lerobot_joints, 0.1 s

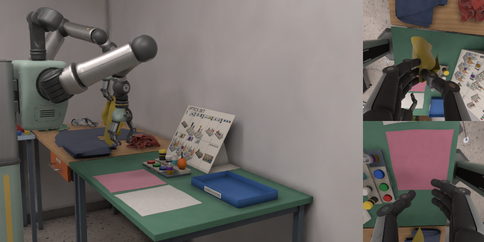R joints 119 34 -111 137 -70 13 10, 366 -132 174, 1 0 -100, -100 -1 -1, 33, tips 0 -26 145, 23 24 147, 0 25 147, -23 24 147. L joints 145 32 -118 121 -69 39 -4, 432 144 335, 4 0 -100, 100 2 4, 0, tips 0 4 142, 23 -14 147, 0 -13 148, -23 -14 146. Torso joints 717. Base. Camera -325 -1807 566, 50 85 -17, 86 -51 0
{"right_j1.pos": 119.4, "right_j2.pos": 33.9, "right_j3.pos": -111.2, "right_j4.pos": 137.0, "right_j5.pos": -69.6, "right_j6.pos": 13.0, "right_j7.pos": 10.2, "right_grip.pos": 26, "right_thumb_x.pos": 0.0, "right_thumb_y.pos": -25.9, "right_thumb_z.pos": 145.1, "right_index_x.pos": 23.0, "right_index_y.pos": 24.1, "right_index_z.pos": 146.9, "right_middle_x.pos": 0.0, "right_middle_y.pos": 24.9, "right_middle_z.pos": 147.0, "right_ring_x.pos": -23.0, "right_ring_y.pos": 24.2, "right_ring_z.pos": 146.7, "left_j1.pos": 145.5, "left_j2.pos": 31.7, "left_j3.pos": -117.8, "left_j4.pos": 121.0, "left_j5.pos": -69.4, "left_j6.pos": 39.0, "left_j7.pos": -3.5, "left_grip.pos": 0, "left_thumb_x.pos": 0.0, "left_thumb_y.pos": 3.7, "left_thumb_z.pos": 141.5, "left_index_x.pos": 23.0, "left_index_y.pos": -14.2, "left_index_z.pos": 146.6, "left_middle_x.pos": 0.0, "left_middle_y.pos": -12.7, "left_middle_z.pos": 148.5, "left_ring_x.pos": -23.0, "left_ring_y.pos": -14.0, "left_ring_z.pos": 146.4, "t1.pos": 717.0, "forward.pos": 0.0, "left.pos": 0.0, "turn_left.pos": 0.0}

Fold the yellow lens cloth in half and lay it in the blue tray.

{"right_j1.pos": 119.4, "right_j2.pos": 33.9, "right_j3.pos": -111.2, "right_j4.pos": 136.9, "right_j5.pos": -69.5, "right_j6.pos": 13.0, "right_j7.pos": 10.1, "right_grip.pos": 27, "right_thumb_x.pos": 0.0, "right_thumb_y.pos": -26.0, "right_thumb_z.pos": 145.0, "right_index_x.pos": 23.0, "right_index_y.pos": 23.4, "right_index_z.pos": 146.8, "right_middle_x.pos": 0.0, "right_middle_y.pos": 25.6, "right_middle_z.pos": 147.0, "right_ring_x.pos": -23.0, "right_ring_y.pos": 23.6, "right_ring_z.pos": 146.6, "left_j1.pos": 145.5, "left_j2.pos": 31.7, "left_j3.pos": -117.9, "left_j4.pos": 121.0, "left_j5.pos": -69.4, "left_j6.pos": 39.1, "left_j7.pos": -3.6, "left_grip.pos": 0, "left_thumb_x.pos": 0.0, "left_thumb_y.pos": -0.6, "left_thumb_z.pos": 139.4, "left_index_x.pos": 23.0, "left_index_y.pos": -14.1, "left_index_z.pos": 146.4, "left_middle_x.pos": 0.0, "left_middle_y.pos": -3.5, "left_middle_z.pos": 144.9, "left_ring_x.pos": -23.0, "left_ring_y.pos": -14.2, "left_ring_z.pos": 146.5, "t1.pos": 717.0, "forward.pos": 0.0, "left.pos": 0.0, "turn_left.pos": 0.0}
